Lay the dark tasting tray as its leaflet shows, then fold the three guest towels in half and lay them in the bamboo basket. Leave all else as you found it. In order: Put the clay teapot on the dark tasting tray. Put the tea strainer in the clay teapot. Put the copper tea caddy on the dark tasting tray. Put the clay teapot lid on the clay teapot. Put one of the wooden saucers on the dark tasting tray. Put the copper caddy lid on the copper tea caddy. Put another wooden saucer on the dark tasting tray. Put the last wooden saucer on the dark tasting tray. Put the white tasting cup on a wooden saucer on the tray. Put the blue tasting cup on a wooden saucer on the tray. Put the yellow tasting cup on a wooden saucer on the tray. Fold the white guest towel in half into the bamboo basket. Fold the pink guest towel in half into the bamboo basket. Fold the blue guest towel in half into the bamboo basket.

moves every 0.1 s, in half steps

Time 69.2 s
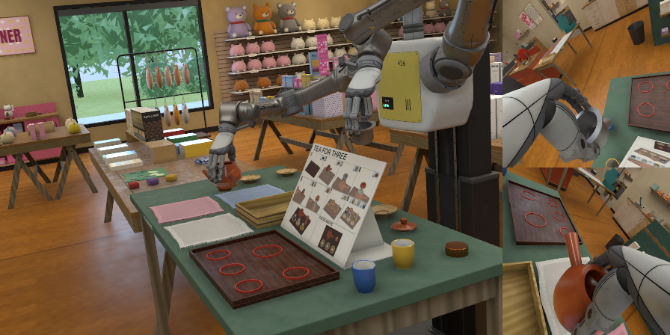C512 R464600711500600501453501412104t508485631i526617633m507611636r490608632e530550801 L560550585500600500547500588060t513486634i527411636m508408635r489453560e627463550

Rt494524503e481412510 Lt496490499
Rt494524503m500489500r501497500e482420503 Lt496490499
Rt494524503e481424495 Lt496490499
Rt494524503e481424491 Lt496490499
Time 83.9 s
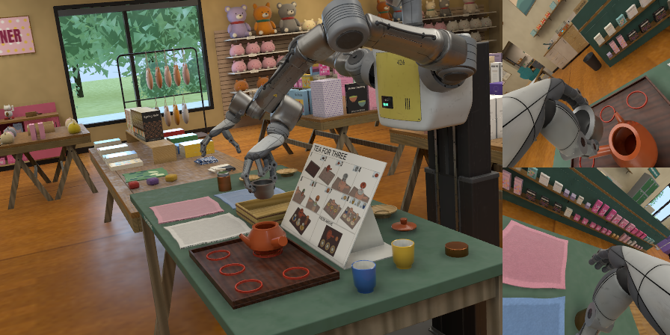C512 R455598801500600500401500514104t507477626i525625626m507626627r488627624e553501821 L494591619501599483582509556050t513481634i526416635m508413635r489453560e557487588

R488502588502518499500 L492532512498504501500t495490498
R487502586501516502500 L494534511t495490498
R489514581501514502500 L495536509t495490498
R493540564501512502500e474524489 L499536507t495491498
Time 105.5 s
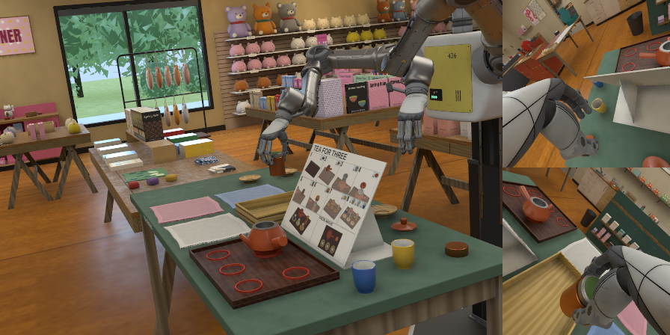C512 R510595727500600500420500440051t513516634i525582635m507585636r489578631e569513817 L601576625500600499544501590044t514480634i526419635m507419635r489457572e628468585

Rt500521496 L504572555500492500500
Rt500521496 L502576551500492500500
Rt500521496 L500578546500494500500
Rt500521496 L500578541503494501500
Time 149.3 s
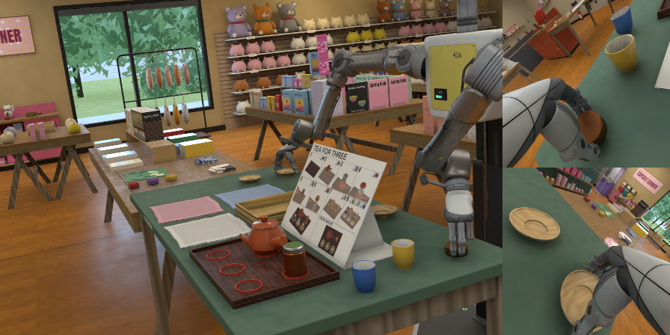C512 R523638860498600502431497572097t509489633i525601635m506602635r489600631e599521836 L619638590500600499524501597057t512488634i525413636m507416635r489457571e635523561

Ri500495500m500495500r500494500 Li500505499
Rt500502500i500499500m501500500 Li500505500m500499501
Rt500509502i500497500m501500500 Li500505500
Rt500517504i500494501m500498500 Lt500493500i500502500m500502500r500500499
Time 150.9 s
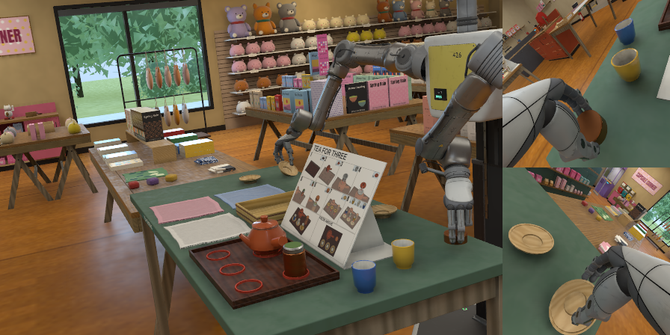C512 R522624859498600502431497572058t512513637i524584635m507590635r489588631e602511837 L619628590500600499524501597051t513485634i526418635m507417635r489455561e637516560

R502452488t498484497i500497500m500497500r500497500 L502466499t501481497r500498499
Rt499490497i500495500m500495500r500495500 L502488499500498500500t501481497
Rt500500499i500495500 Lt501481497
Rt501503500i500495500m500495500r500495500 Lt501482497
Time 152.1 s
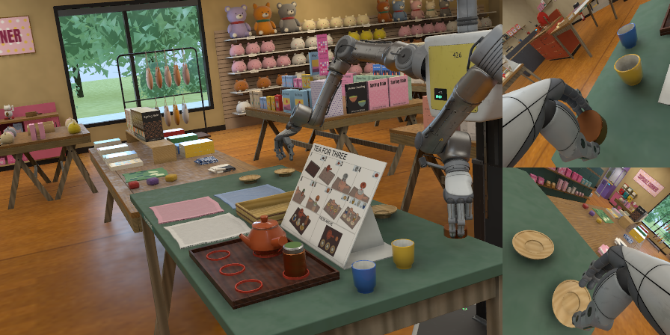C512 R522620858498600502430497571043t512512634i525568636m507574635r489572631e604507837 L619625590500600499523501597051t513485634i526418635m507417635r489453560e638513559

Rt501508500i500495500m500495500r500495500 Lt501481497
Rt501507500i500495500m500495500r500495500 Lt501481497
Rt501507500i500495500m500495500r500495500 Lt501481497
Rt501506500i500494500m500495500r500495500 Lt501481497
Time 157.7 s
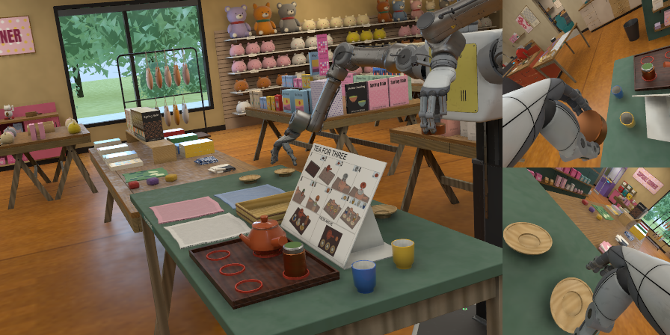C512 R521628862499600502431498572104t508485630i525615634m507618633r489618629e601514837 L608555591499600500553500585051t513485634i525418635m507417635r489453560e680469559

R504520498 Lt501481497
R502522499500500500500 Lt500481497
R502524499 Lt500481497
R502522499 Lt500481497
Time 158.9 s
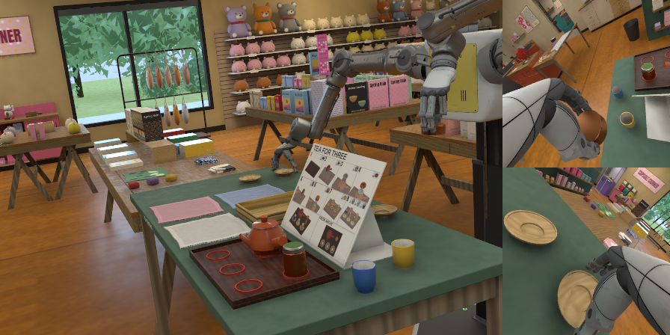C512 R521636862499600502431498572104t508485630i525613634m507617633r489618629e599521836 L608555591499600500553500585051t513485634i525418635m507417635r489453560e680469559

Ri500494501 Lt500481497
Rt501505502m500495501r500495502 Lt500481497
Rt501505501i501503498m500494500r500494500 Lt500481497
Ri501504498 Lt500481497
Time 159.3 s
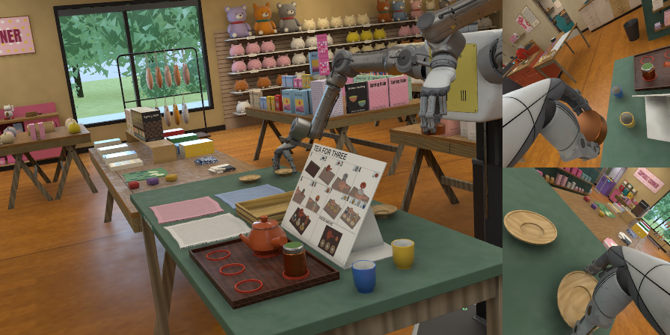C512 R521636862499600502431498572101t509490633i524603637m507611635r489611632e599521836 L608555591499600500553500585051t513485634i525418635m507417635r489453560e680469559

Rt500498499i501509497m500494500r500496500 Lt500481497
Rm500494501r500495500 Lt500481497
Ri500508498m500494501r500495500 Lt500481497
Rt500499500m500495500r500495500 Lt500481497
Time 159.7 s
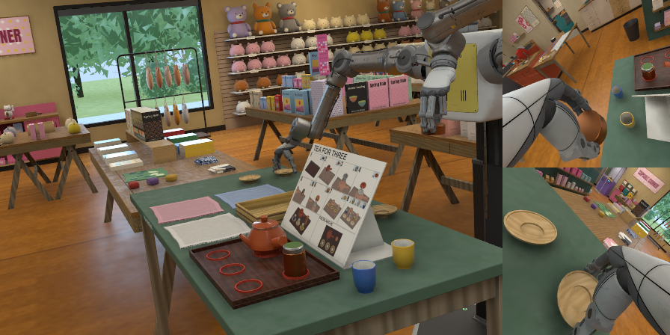C512 R521636862499600502431498572100t509489632i525607636m507604635r489605631e599521836 L608555591499600500553500585051t513485634i525418635m507417635r489453560e680469559

Rm500496500r500495500 Lt500481497
Rm500496499r500495500 Lt500481497
Rt501507502i500501500m499500500r499500500 Lt500481497
Rt501512503i500498501m500499500r500502500 Lt500481497m500508498
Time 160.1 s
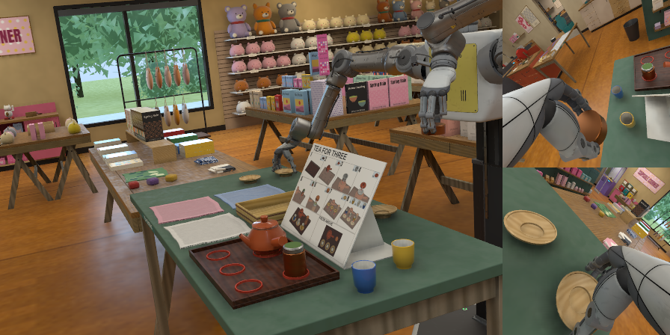C512 R521636862499600502431498572101t509488632i525611635m506600635r489599631e599521836 L608555591499600500553500585051t513485634i525418635m507417635r489453560e680469559

Rt501513503i500497501 Lt500482497
Rt500509502m500496500 Lt500481497
Rt499507501 Lt500481497
Rt499506501m500494500 Lt500481497
Rt499506501 Lt500481497
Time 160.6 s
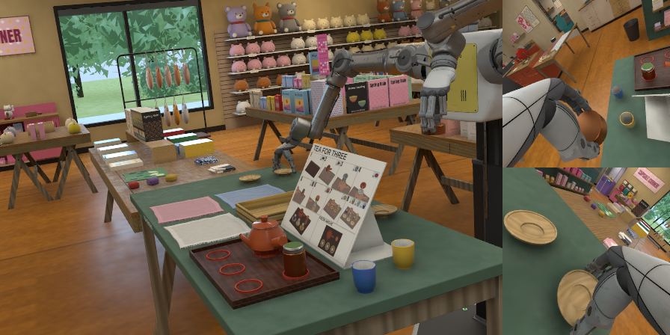C512 R521636862499600501431498572096t509494634i525608636m506603635r489602631e599521836 L608555591499600500553500585051t513485634i525418635m507417635r489453560e680469559

Rt499506501 Lt500481497
R504494498t499506501 Lt500481497
R504490498t499506501 Lt500481497
R502484499t498506501 Lt500481497
R502482499t498506501 Lt500481497
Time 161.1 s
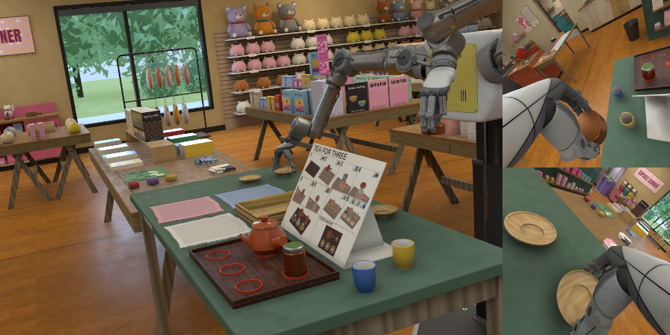C512 R521635862499600502431498572096t509494634i525608636m506603635r489602631e600520836 L608555591499600500553500585051t513485634i525418635m507417635r489453560e680469559

R502482499t498506501 Lt500481497
R504484498t498506501 Lt500481497
R502482499t498506501 Lt500481497
R503482501t498506501 Lt500481497
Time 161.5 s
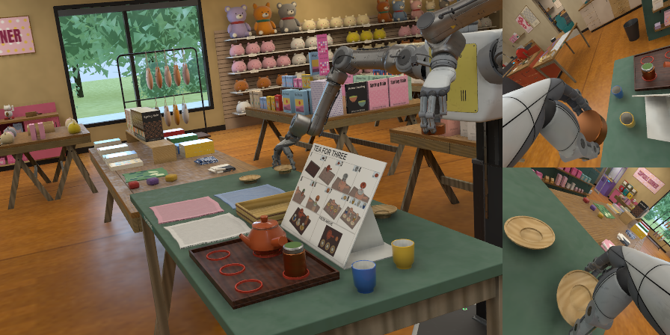C512 R521632862499600502431498572096t509493634i525608636m506603635r489602631e600517837 L608555591499600500553500585051t513485634i525418635m507417635r489453560e680469559

R503486501t498506501m501494500 Lt500481497
R504492498t497506501 Lt499481497
Rt497506501 Lt499481497
R504496498t497506501 Lt499481497
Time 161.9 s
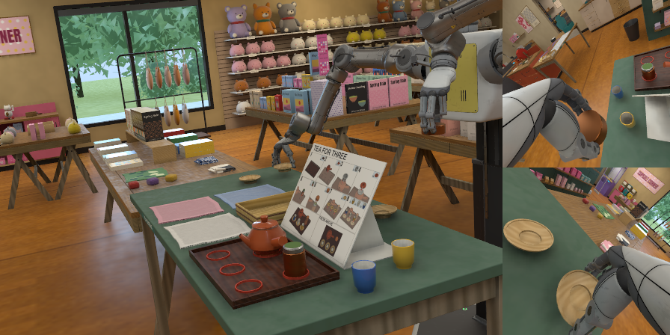C512 R521630862499600502431498572096t509493634i525608636m507603635r489602631e601516837 L608555591499600500553500585051t513485634i525418635m507417635r489453560e680469559

Rt497506501 Lt499481497
Rt497506501 Lt499481497
R503496497t498506501 Lt499481497
R501494482500496500500t498506501 Lt499481497
R501490467500490500500t498506501 Lt499481497
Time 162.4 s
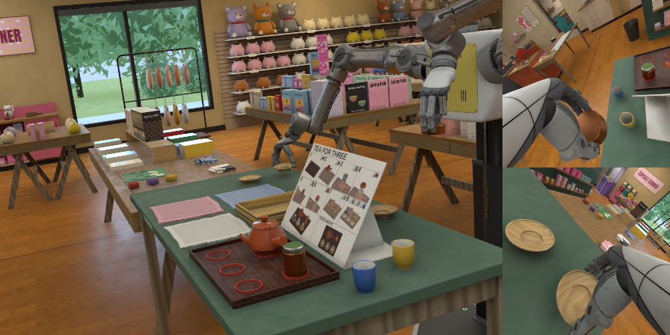C512 R521630861499600502431498572096t509493634i525608636m507603635r489602631e601515837 L608555591499600500553500585051t513485634i525418635m507417635r489453560e680469559

R503486451500484500500t498506501 Lt499481497
R505484441498482501500t498506501 Lt499481497
R504484437498482501500t498506501 Lt499481497
R504484437500482500500t498506501 Lt499481497
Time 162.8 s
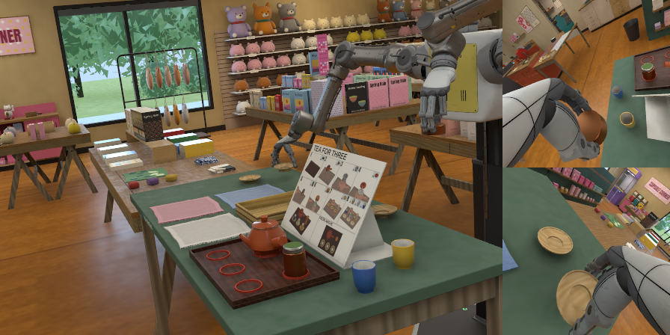C512 R521627849498600501422498562096t509493634i525608636m507603635r489602631e602512837 L608555591499600500553500585051t513485634i525418635m507417635r489453560e680469559

R502484438500482500500t498506501 Lt499481497
R501486436498482501500t498506501 Lt499481497
R504488437498482501500t498506501 Lt499481497
R506490437499480498500t498506501 Lt499481497
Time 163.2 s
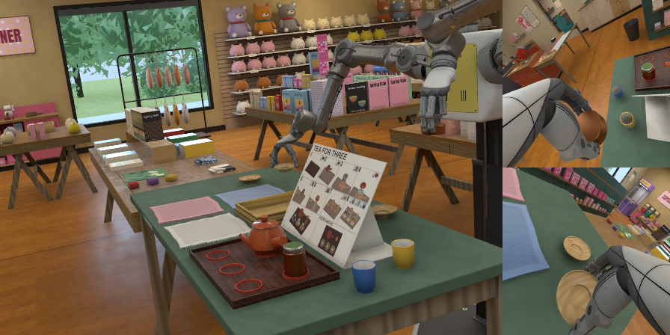C512 R521625837498600501415498552096t509493634i525608636m507603635r489602631e603510837 L608555591499600500553500585051t513485634i525418635m507417635r489453560e680469559

R505490435499480498500t498506501m499494500 Lt499481497
R503492436498480501500t498506501e491498495 Lt499481497
R504494437498478501500t498506501 Lt499481497
R506496437500478500500t498506501 Lt499481497i499510498
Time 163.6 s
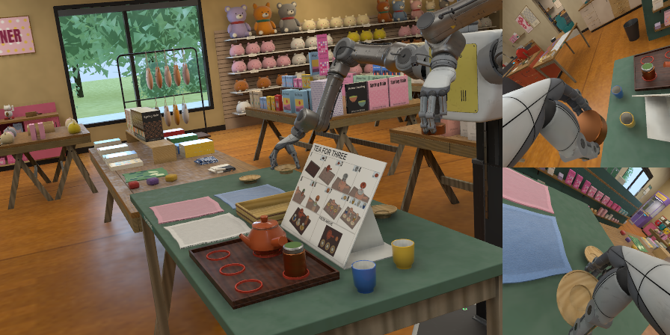C512 R521623822498600501407498537096t509493634i525608636m506603635r489602631e602510837 L608555591499600500553500585051t513485634i525418635m507417635r489453560e680469559

R506498437500480500500t498506501 Lt499481497
R506498437498480501500t498506501 Lt499481497
R506498437498478501500t498506501 Lt499481497
R506496437500478500500t498506501 Lt499481497
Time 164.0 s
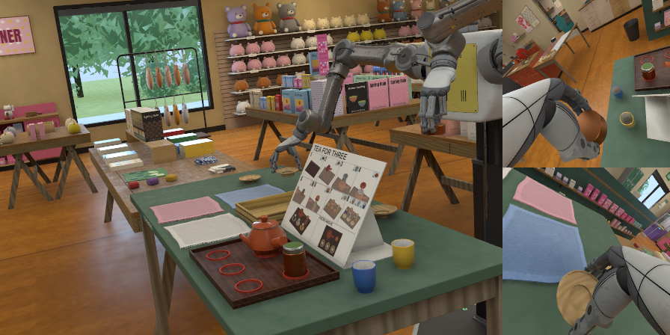C512 R522624808498600501402498522096t509493634i525608636m506603635r489602631e600511836 L608555591499600500553500585051t513485634i526418635m507417635r489453560e680469559

R506496437500478500500t498506501 Lt499481497
R504498439499480498500t498506501 Lt499481497
R504498453499484498500t498506501 Lt499481497
R503496471498490501500t498506501 Lt499481497
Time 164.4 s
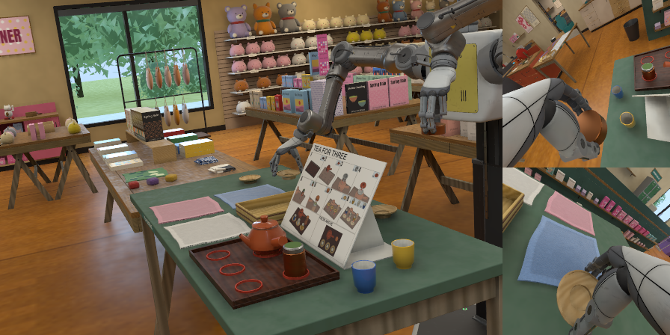C512 R522623796499600501400499508096t509493634i525608636m506603635r489602631e598513835 L608555591499600500553500585051t513485634i526418635m507417635r489453560e680469559

R504496485t498506501 Lt499481497
R505498496t498506501 Lt499481497
Rt498506501 Lt499481497
Rt498506501 Lt499481497
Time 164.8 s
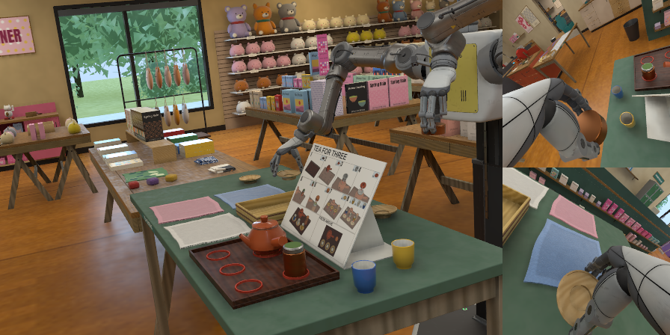C512 R522623794498600500400498506096t509493634i525608636m506603635r489602631e598514835 L608555591499600500553500585051t513485634i526418635m507417635r489453560e680469559

Rt498506501 Lt499481497 B501500500
Rt498506501 Lt499481497 B507501500
Rt498506501 Lt499481497 B516502500
Rt498506501 Lt499481497 B527502500
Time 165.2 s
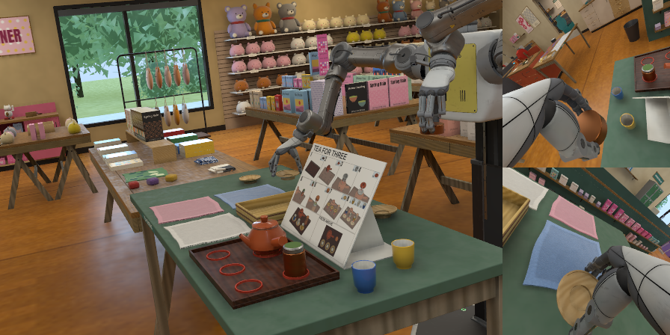C512 R520623793498600499400498506096t509493634i525608636m506603635r489602631e595514834 L606554590499600500553501585051t513485634i526418635m507417635r489453560e677469558

Rt498506501 Lt499481497 B537503500
Rt498506501 L496502495t499481497 B545505500
Rt498506501 Lt499481497i499510499 B551505500
Rt498506501m501494500 Lt499481497 B554505500
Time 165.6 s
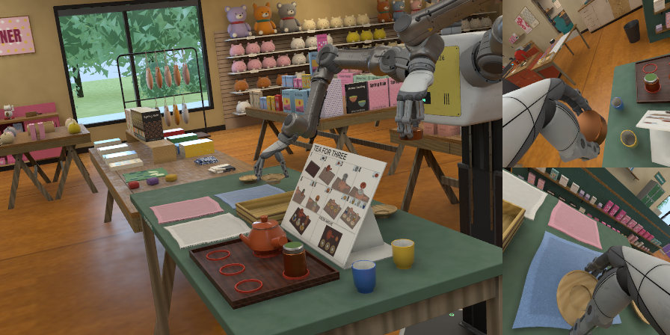C512 R503624784498600499400498506096t509493634i525608636m506603635r489602631e578514825 L588555581499600500553500585051t513485634i526418635m507417635r489453560e661469549

Rt498506501 Lt499481497 B554505500
Rt498506501 L507496501500502500500t499482497 B552505500
Rt498506501 Lt499482497 B548505500
Rt498506501 L504498500500500500500t499482497 B541504500
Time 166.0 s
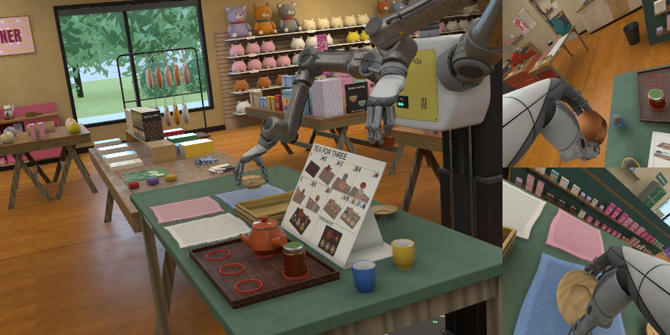C512 R483624774498600500400498506096t509493634i525608636m507603635r489602631e559514815 L568555571500600500554500584051t513485634i526418636m507417635r489453560e642469539

Rt498506501 Lt499481497 B532503500
Rt498506501m499494500 Lt499481497 B522502501
Rt498506501 Lt499481497 B511501500
Rt498506501 L510496502t499482497
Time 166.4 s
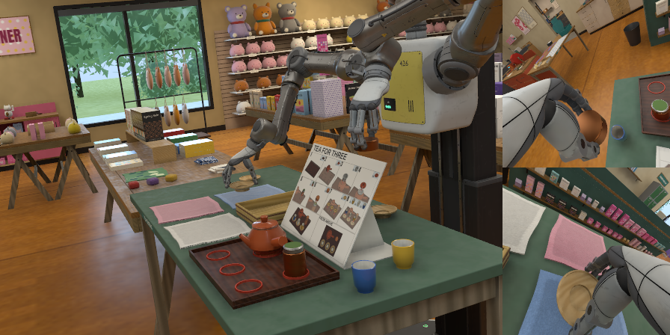C512 R473624769498600500400498506096t509493634i525608636m507603635r489602631e550513811 L559555566500600500553500585051t513485634i526418636m507417635r489453560e633469534

Rt498506501 Lt499482497
Rt498506501 Lt499482497
Rt498506501 Lt499481497
Rt498506501 Lt499481497
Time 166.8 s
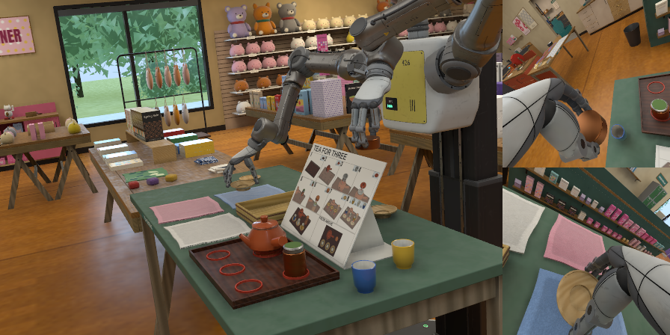C512 R474623769498600499400498506096t509493634i525608636m506603635r489602631e550514811 L560555567500600500553500585051t513485634i526418636m507417635r489453560e632469534

Rt498506501 Lt499481497
Rt498506501 Lt499482497
Rt498506501 Lt499482497
Rt498506501 Lt499482497
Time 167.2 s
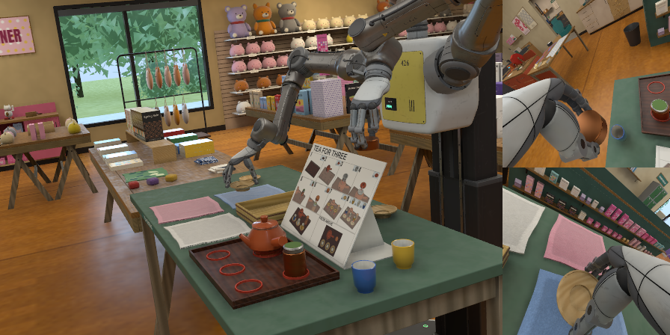C512 R474623769498600500400498506096t509493634i525608636m506603635r489602631e550514811 L560555566500600500553500585051t513485634i526418636m507417635r489453560e632469534

Rt498506501 Lt499481498
Rt498506501 L487506501500504500500t499481498
Rt498506501 L470512502500508500500t499482498
Rt498506501 L450520506500510500500t499481497
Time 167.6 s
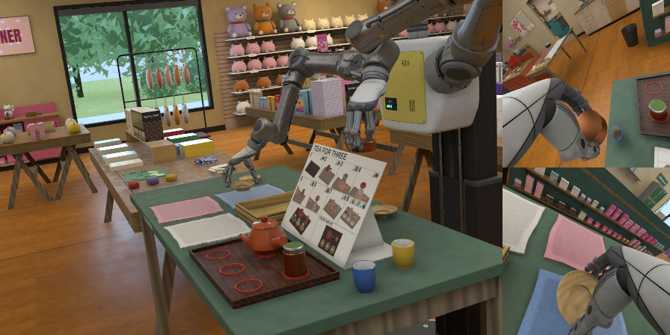C512 R474623769498600500400498506096t509493634i525608636m506603635r489602631e550514811 L556556567500600500556500583051t513485634i526418636m507417635r489453560e629469535

Rt498506501 L436526508501514502500t499481497
Rt498506501 L430528508501516502500t499481497
Rt498506501 L430528508501518502500t499481497e434506513
Rt498506501 L431532508499518503500t499481497e435508515
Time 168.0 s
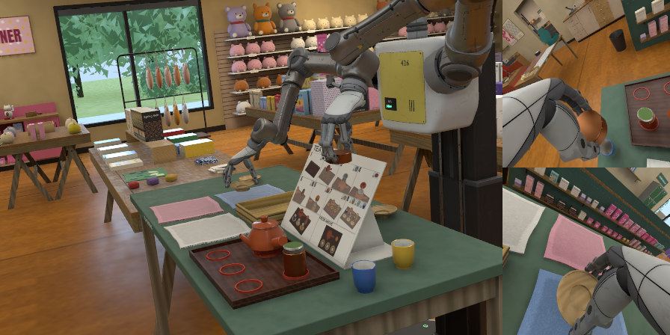C512 R474623769498600500400498506096t509493634i525608636m506603635r489602631e550514811 L541562569501600500565500576051t513485634i526418636m507417635r489453560e615470537

Rt498506501 L434536509499516503500t499481497i499511498
Rt498506501 L437542510501516502500t499482497
Rt498506501 L442548512501516502500t499481497
Rt498506501 L451556512502516504500t499481497
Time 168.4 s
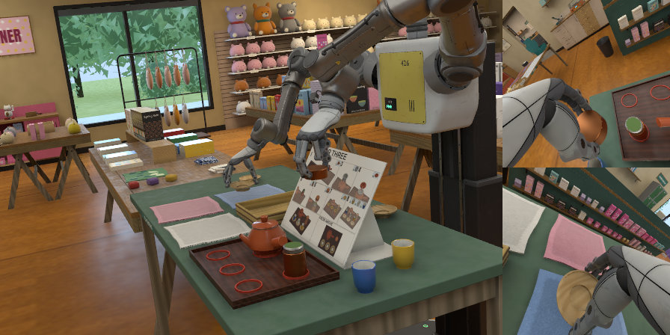C512 R474623769498600500400498506096t509493634i525608636m506603635r489602631e550514811 L527572571501600500573500568051t513485634i526418635m508418635r489453560e601474540

Rt498506501 L456562514502516504500t499481497
Rt498506501 L459564515501516502500t499481497
Rt498506501 L461564515499516503500t499481497e444540515
Rt498506501 L464568513499514503500t499481497e446542517
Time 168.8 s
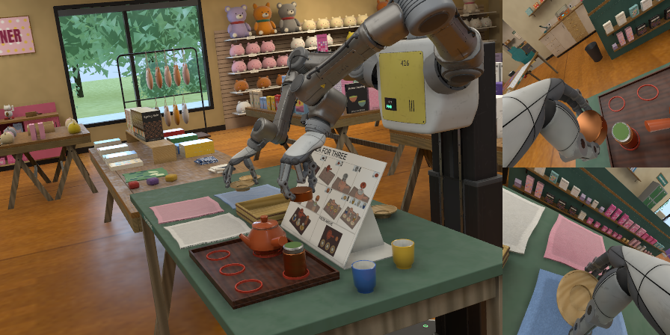C512 R474623769498600500400498506096t509493634i525608636m506603635r489602631e550514811 L517586575500600500581500559051t513485634i526418635m508418635r489453560e589483543

Rt498506501 L472572510501512502500t499481497e450550515
Rt498506501 L482576508501508502500t499481497
Rt498506501 L491576504t499481497
Rt498506501 L498564501t500481497
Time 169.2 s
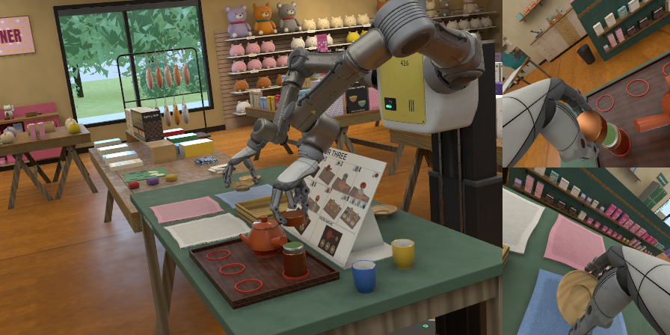C512 R474623769498600500400498506096t509493634i525608636m506603635r489602631e550514811 L512602577500600500584500554051t513485634i526418635m508418635r489453560e580493545

Rt498506501 L502544499t500481497
Rt498506501 L503524501501502502500t500481497
Rt498506501 Lt500481497
Rt498506501 Lt500481497
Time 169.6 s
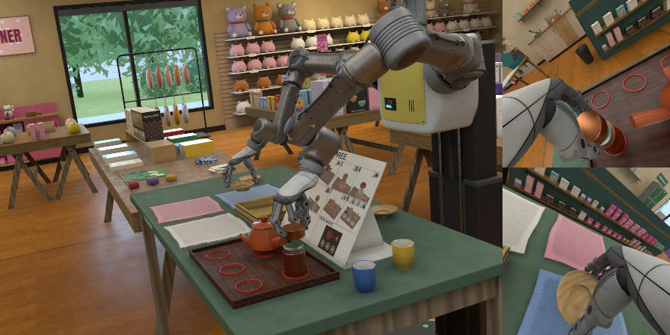C512 R474623769498600500400498506096t509493634i525608636m506603635r489602631e550514811 L511609577500600500585500553051t513485634i526418635m508418635r489453560e578498545

Rt498506501 L504498498t500481497
Rt498506501 Lt500481497
Rt498506501 L502502499t500481497
Rt498506501 L502508499t500481497
Rt498506501 L502514499t500481497
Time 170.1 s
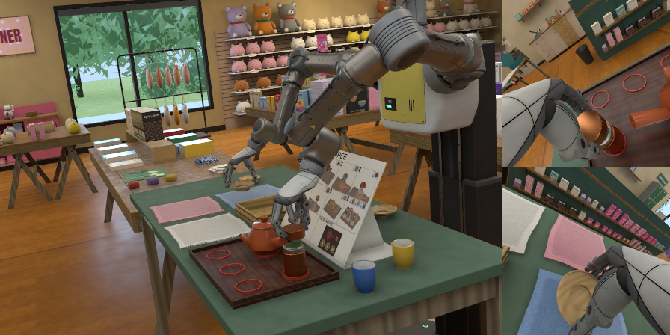C512 R474623769498600500400498506096t509493634i525608636m506603635r489602631e550514811 L511610577500600500585500553051t513485634i526418635m508418635r489453560e578499545

Rt498506501 L499518498t500481497
Rt498506501 L499516498t500481497
Rt498506501 L502510499t500481497
Rt498506501 L503504501t500481497
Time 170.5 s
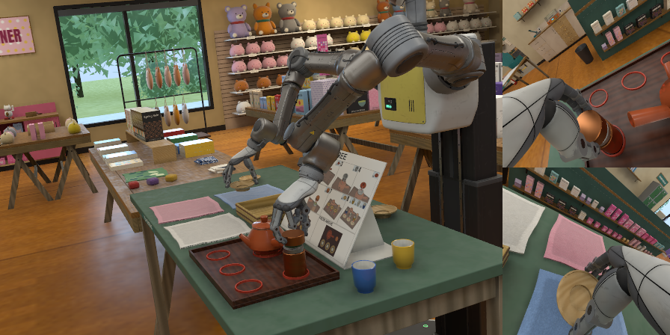C512 R474623769498600500400498506096t509493634i525608636m506603635r489602631e550514811 L511613577500600500585500553051t513485634i526418635m508418635r489453560e577502546

Rt498506501 Lt500481497
Rt498506501 Lt500481497
Rt498506501 Lt500481497
Rt498506501 Lt500481497
Rt498506501 L504500498t500481497
Rt498506501 L504502498t500481497
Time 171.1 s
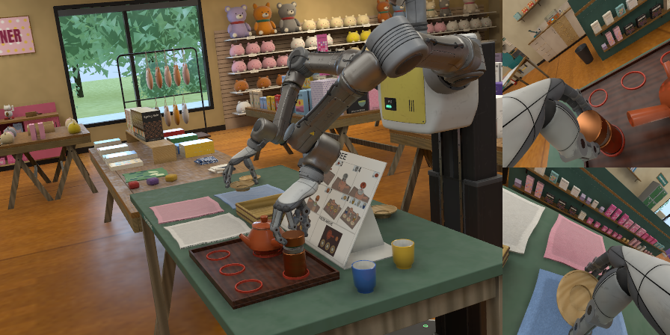C512 R474623769498600500400498506096t509493634i525608636m506603635r489602631e550514811 L511614577500600500585500553051t513485634i526418635m508418635r489453560e576502546

Rt498506501 Lt500481497
Rt498506501 L502502499t500481497
Rt498506501 L502502499t500481497
Rt498506501 L502502499t500481497
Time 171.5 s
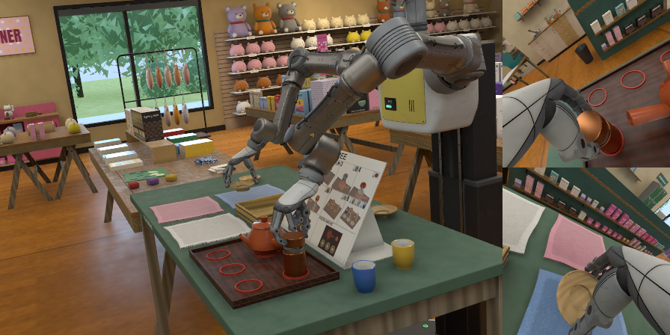C512 R474623769498600500400498506096t509493634i525608636m506603635r489602631e550514811 L511615577500600500585500553051t513485634i526418635m508418635r489453560e576503546

Rt498506501 L502502499t500481497
Rt498506501 L504502498t500481497
Rt498506501 L504502498t501481497
Rt498506501 L504502498t501481497
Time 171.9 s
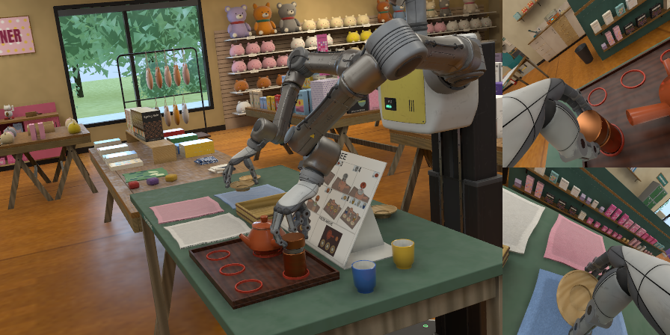C512 R474623769498600500400498506096t509493634i525608636m506603635r489602631e550514811 L511615577500600500585500553051t513485634i526418635m508418635r489453560e576503546

Rt498506501 L502502499t501481497
Rt498506501 L502502499t501481497
Rt498506501 L502502499t501481498i498511498
Rt498506501 L504504498t501481498
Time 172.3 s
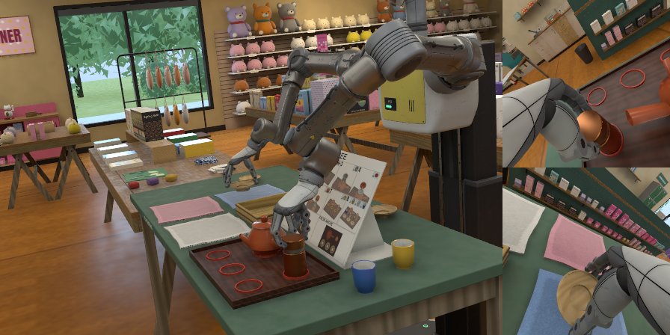C512 R474623769498600500400498506096t509493634i525608636m506603635r489602631e550514811 L511616577500600500585500553051t513485634i526418635m508418635r489453560e576504546

Rt498506501 Lt501481497
Rt498506501 L504502498t501481497
Rt498506501 L504502498t501481497
Rt498506501 L504504498t501481497
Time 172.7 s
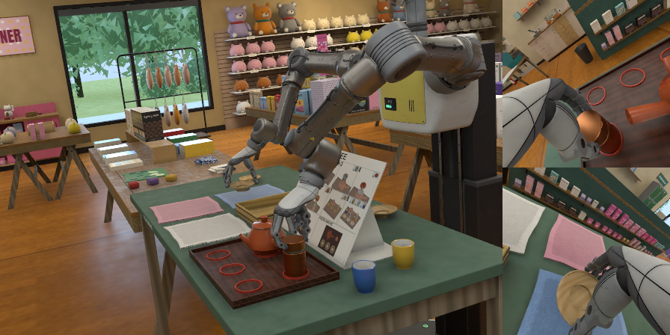C512 R474623769498600500400498506096t509493634i525608636m506603635r489602631e550514811 L511617577500600500585500553051t513485634i526418635m507417635r489453560e576505546

Rt498506501 Lt501481497
Rt498506501 L503502501t501481497
Rt498506501 L503502501t501481497
Rt498506501 L502504499t501481497
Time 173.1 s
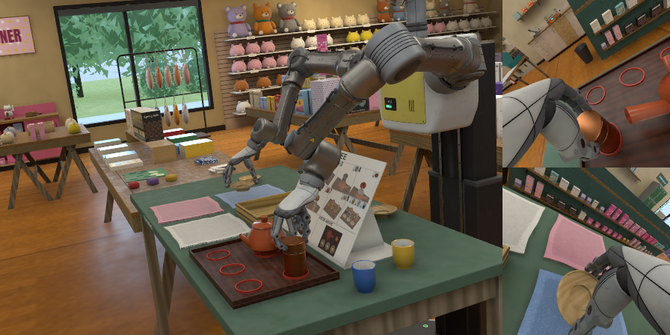C512 R474623769498600500400498506096t509493634i525608636m506603635r489602631e550514811 L511618577500600500585500553051t513485634i526418635m507417635r489453560e575505546

Rt498506501 Lt501481497
Rt498506501 L504502498t501481497
Rt498506501 L504502500t501481497
Rt498506501 L504502500t501481497
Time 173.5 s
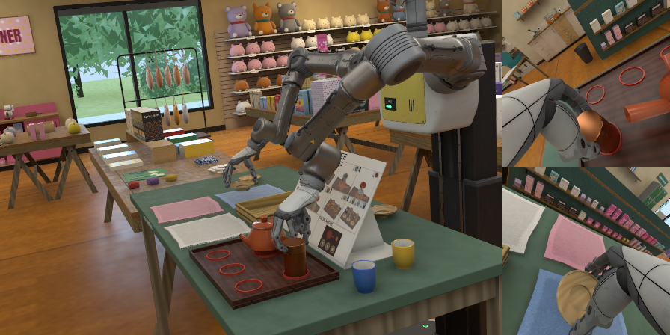C512 R474623769498600500400498506096t509493634i525608636m506603635r489602631e550514811 L511619577500600500585500553051t513485634i526418635m507417635r489453560e575506546

Rt498506501 L502502499t501481497
Rt498506501 L502502499t501481498
Rt498506501 L504504498t501481497
Rt498506501 Lt501481497
Rt498506501 L502498499t501481497
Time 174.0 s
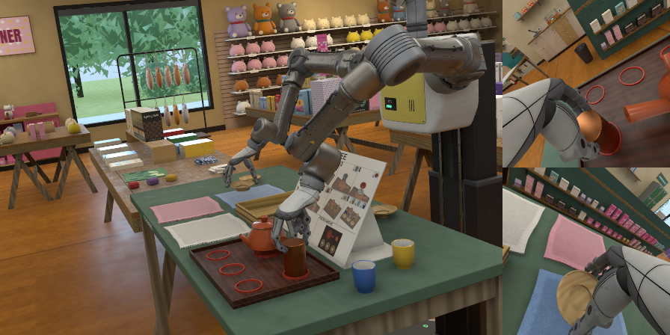C512 R474623769498600500400498506096t509493634i525608636m506603635r489602631e550514811 L511619577499600500585500553051t513486634i526418635m507418635r489453560e575507546

Rt498506501 Lt501481497
Rt498506501 Lt501481497
Rt498506501 Lt501481497
Rt498506501 Lt501481498
Rt498506501 Lt501481498
Rt498506501 L504500498t501481497
Rt498506501 Lt501481497i499510498
Rt498506501 L504502498t501481497
Rt498506501 L504504498t501481497
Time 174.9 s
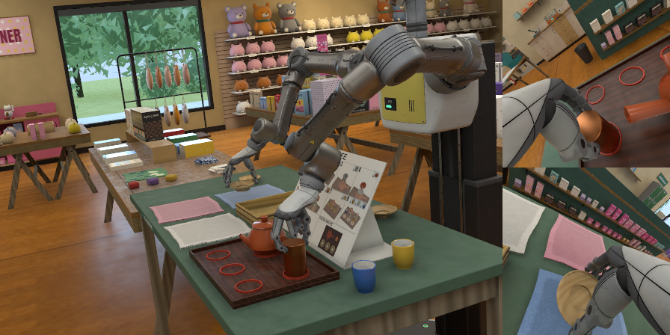C512 R474623769498600500400498506096t509493634i525608636m506603635r489602631e550514811 L511619577500600500585500553051t513486634i526418635m507418635r489453560e575507546

Rt498506501 Lt501481498
Rt498506501 Lt501481498
Rt498506501 Lt501481498
Rt498506501 Lt501481498
Rt498506501 Lt501481498
Rt498506501 Lt501481498
Rt498506501 Lt501481498
Rt498506501 Lt501487499i499507499m500505499
Rt498506501 L504500498t500497500i500502500m500501500
Rt498506501 L504498498t500501500i500499500m500499500
Rt498506501
Rt498506501 Lt500501500i500499500m500499500
Rt498506501 Li500499500m500499500
Rt498506501 Lt499503500i500496500m500496500
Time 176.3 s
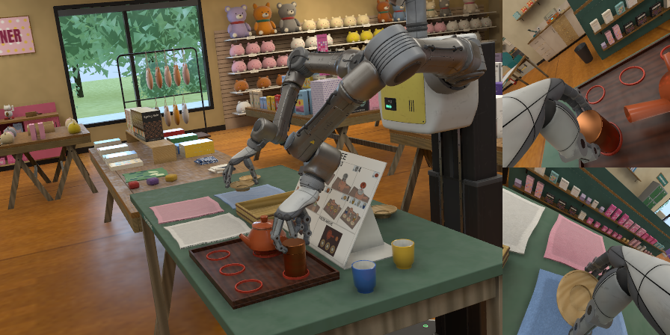C512 R474623769498600500400498506096t509493634i525608636m506603635r489602631e550514811 L511619577500600500585500553056t512488634i526416635m507416635r489453560e575506546

Rt498506501 Lt499506500i500491500m500492500r500502504
Rt498506501 Lt499508500i500489500m500489500r500501506
Rt498506501 Li500490500m499490500r500501506
Rt498506501 Lr500501506
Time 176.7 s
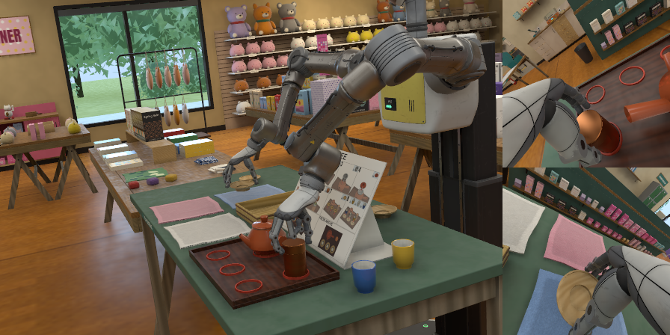C512 R474623769498600500400498506096t509493634i525608636m506603635r489602631e550514811 L511619577500600500585500553074t511495634i526405635m507405635r489455566e575506546

Rt498506501 Lt500501500r500502505
Rt498506501
R501496493t498506501 L503492501
R495488478500496500500t498506501 L503472501t500499500r500500501
